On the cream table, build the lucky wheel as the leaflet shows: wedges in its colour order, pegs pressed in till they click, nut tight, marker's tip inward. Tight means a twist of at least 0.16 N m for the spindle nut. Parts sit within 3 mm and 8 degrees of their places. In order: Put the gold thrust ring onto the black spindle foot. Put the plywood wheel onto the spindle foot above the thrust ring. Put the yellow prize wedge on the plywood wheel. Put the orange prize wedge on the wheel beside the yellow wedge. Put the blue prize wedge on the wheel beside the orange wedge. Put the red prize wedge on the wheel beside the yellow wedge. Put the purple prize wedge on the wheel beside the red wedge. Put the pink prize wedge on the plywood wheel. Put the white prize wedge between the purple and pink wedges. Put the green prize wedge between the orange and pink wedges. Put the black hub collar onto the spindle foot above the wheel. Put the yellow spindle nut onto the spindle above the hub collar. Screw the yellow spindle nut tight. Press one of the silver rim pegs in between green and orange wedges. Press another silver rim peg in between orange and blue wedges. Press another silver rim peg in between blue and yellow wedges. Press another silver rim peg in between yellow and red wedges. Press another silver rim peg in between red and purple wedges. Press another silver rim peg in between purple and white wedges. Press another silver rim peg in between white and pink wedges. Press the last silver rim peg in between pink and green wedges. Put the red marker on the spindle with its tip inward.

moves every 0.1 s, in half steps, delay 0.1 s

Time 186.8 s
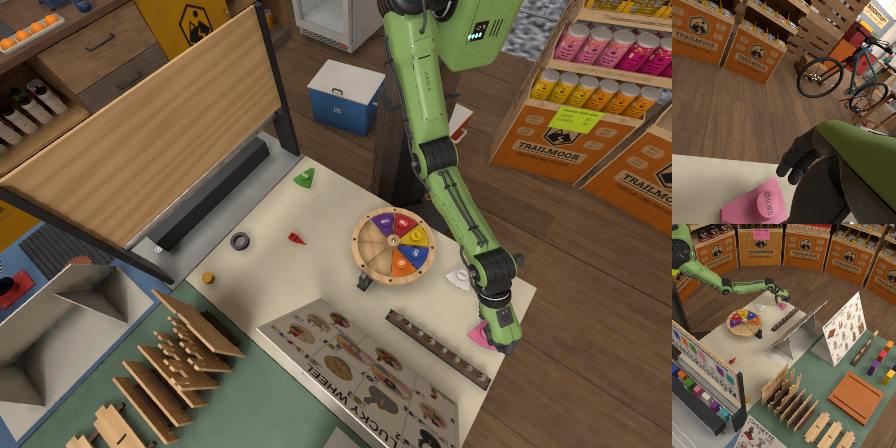C562 R581699276500600500537500407049t515514624i524579625m506579625r490540566e547645367

R501500498500500500500
hold
hold
R499510502t500505500i500495500m500495500
R499522502
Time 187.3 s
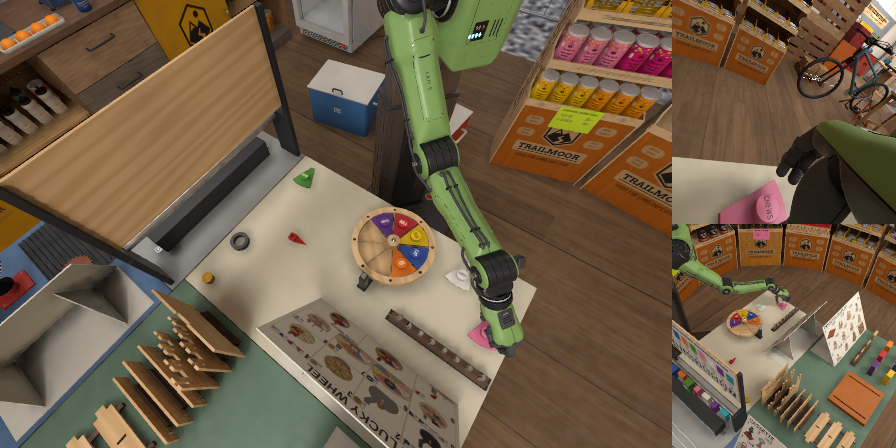C562 R581699275500600500537500407049t515514624i524579625m506579625r490540566e548645366

R499530502i500496500m500495500
R500530500t500504500i500496500m500495500
R500524500i500496500m500495500
R500518500t500503500i500496500m500495500
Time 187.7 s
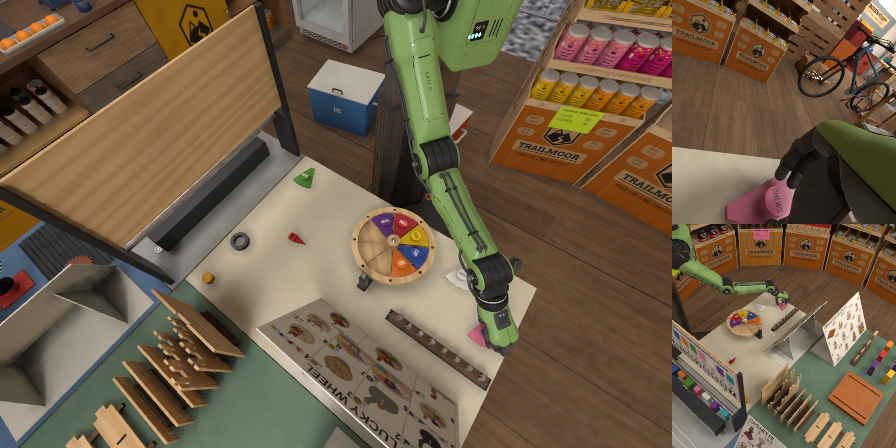C562 R581705276500600500537500407038t515520624i524573625m506573625r490540566e547644366

Rt500504500i500496500m500495500
Ri500496500m500495500
Rt500504500i500496500m500495500
Rt500504500i500496500m500495500
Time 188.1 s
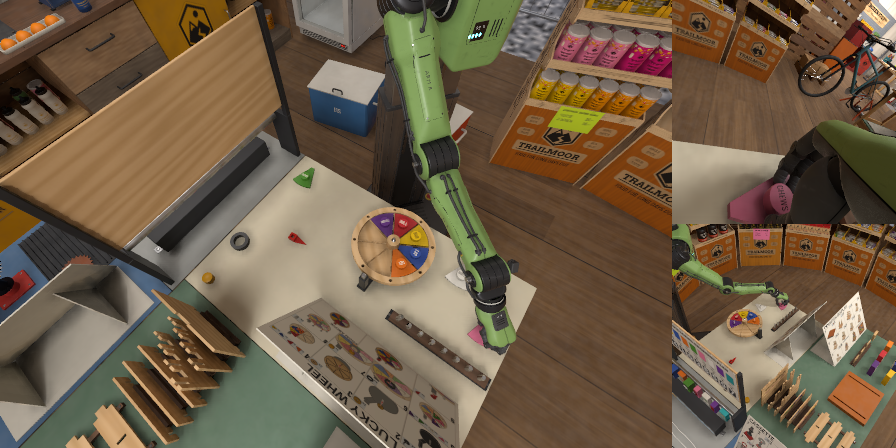C562 R581707276500600500537500407028t515524624i524568625m506566625r490540566e548644365

Rt500499500i500496500m500499500
Ri500496500m500501499
Rt500506499i500499500m500497499
R500498500t501513497i499498499m500494498r500500497
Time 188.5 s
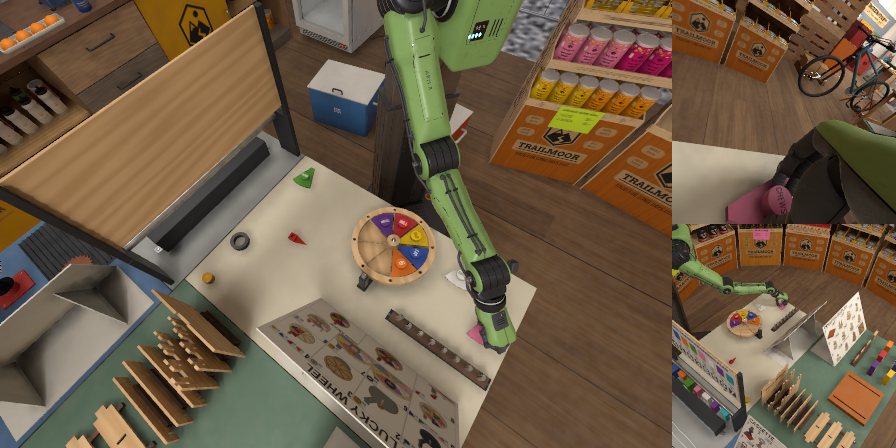C562 R581707276500600500537500407026t515523624i524563625m506565625r490540566e548644365

R500486500t501511498i499499499m500495499
R495472502500502500500i499497499r500500497
R472468511498506499500t500509498i499496499m500494498r500500497
R445470522498512499500
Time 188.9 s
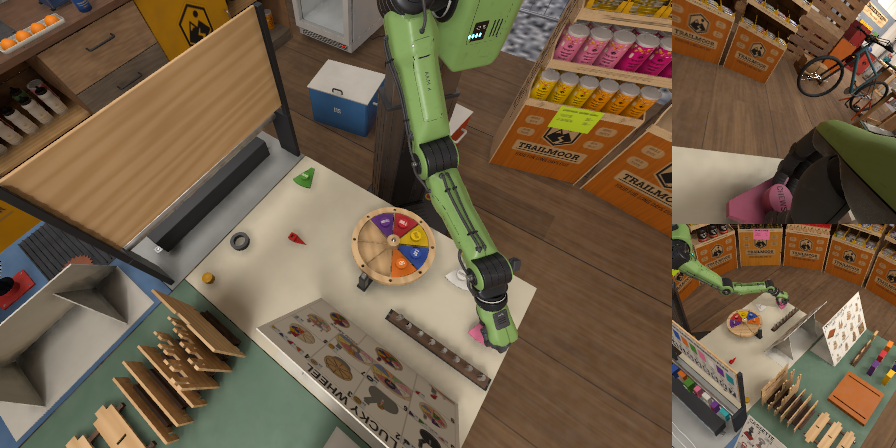C562 R580703276500600500536500407023t516526624i524565625m506564626r490540562e547645366

R423474533498518499500t500510498i500495499r500500497
R411478537501522498500t500512497m499493497r500501497
R409482543500524500500t500513497i499494498m499492497
R410482545500524500500t501514497r500501498
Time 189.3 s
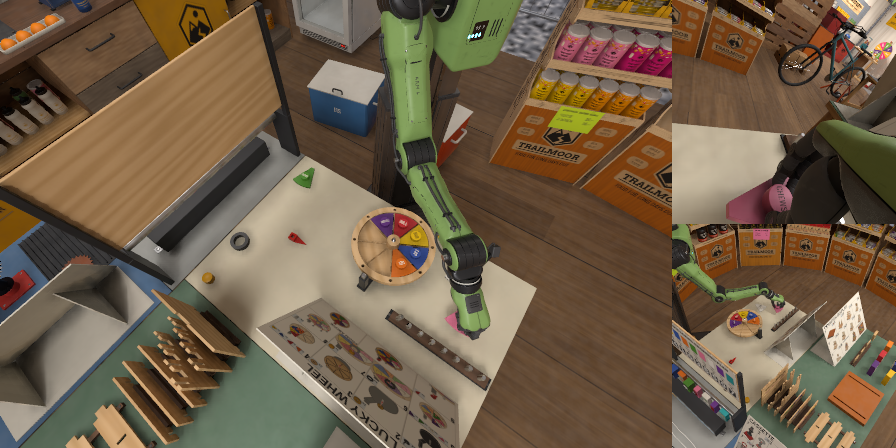C562 R563698283501600499523499403023t515526624i524564625m506564625r490541558e539654377

R413484551500524500500r500501498
R414482553500524500500
R415482556502524501500
R417482556502526501500r500501499
